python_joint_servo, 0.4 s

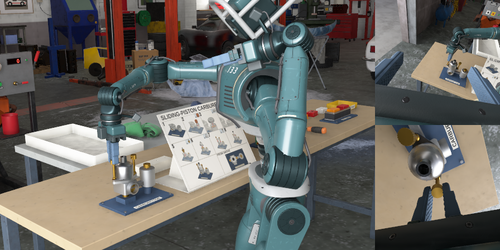R joints 92 13 -100 78 -86 81 -147, 502 -20 167, 0 0 -100, -52 85 0, 18. L joints 10 67 92 143 -50 100 28, 188 294 512, 84 -46 -29, -49 -87 -7, 110. Torso joints 486. Base. Camera 308 1535 659, -3 -97 -24, -100 4 -2
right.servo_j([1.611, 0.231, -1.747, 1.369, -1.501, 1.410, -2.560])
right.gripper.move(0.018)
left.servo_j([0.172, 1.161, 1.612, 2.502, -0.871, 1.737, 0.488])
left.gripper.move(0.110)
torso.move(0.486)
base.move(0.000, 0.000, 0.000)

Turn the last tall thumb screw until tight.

right.servo_j([1.636, 0.226, -1.780, 1.367, -1.474, 1.392, -1.684])
right.gripper.move(0.000)
left.servo_j([0.172, 1.168, 1.611, 2.500, -0.872, 1.734, 0.490])
torso.move(0.485)
